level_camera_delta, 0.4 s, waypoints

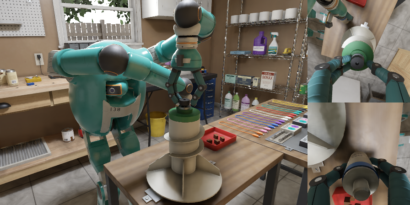R 110 411 782, 0 100 1, -56 -1 83, 48, tips 0 -32 144, 12 32 146, -12 34 146. L 90 171 588, -1 100 0, 80 1 -60, 36, tips 0 27 146, 12 -26 147, -12 -26 147. Base. Camera 459, -1 29 96, 100 3 0

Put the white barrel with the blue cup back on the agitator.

R500500500501501499485t500539483i500468489m500466489 L500500502500390499499t500498500i500502500m500502500 B500500500
